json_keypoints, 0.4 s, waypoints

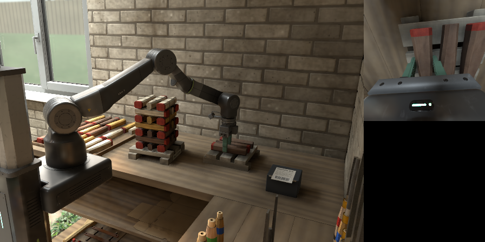R 629 -428 78, 0 0 -100, 100 3 0, 39. Base. Camera -689 -893 625, 84 45 -29, 48 -88 1
{"arm": {"points": [629.2, -428.3, 197.9, 599.2, -428.6, 78.0, 658.4, -427.0, 77.8]}, "base": [0.0, 0.0, 0.000]}

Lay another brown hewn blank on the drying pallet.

{"arm": {"points": [628.6, -427.5, 191.0, 591.6, -428.2, 71.0, 665.8, -426.3, 71.0]}, "base": [0.1, 0.1, 0.000]}
